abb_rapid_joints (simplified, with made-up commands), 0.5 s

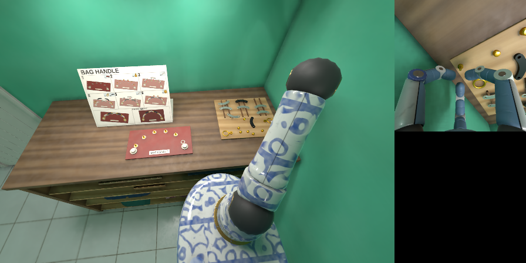R joints 31 41 -14 92 11 47 -77, 447 -341 50, 1 -4 -100, 88 48 -1, 20, tips 0 -18 132, 16 9 132, -16 9 132. Torso joints 518. Base. Head -6 56. Camera 11 144 710, 56 -6 -82, -10 -99 0
MoveAbsJ [30.7,40.8,-14.1,92.3,10.8,46.6,-77.5], v10, fine, tool0;
g_MoveTo 19.8;
Set_thumb [0.0,-17.8,132.1];
Set_index [15.5,8.9,132.2];
Set_middle [-15.8,8.6,132.4];
Set_torso [517.5];
Set_base [0.0,0.0,0.0];
Set_head [-5.8,55.6];

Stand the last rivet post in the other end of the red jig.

MoveAbsJ [31.3,44.0,-13.2,92.9,11.4,42.8,-77.8], v80, fine, tool0;
g_MoveTo 11.0;
Set_thumb [0.0,-12.8,132.1];
Set_index [11.5,6.9,132.2];
Set_middle [-11.7,6.6,132.4];
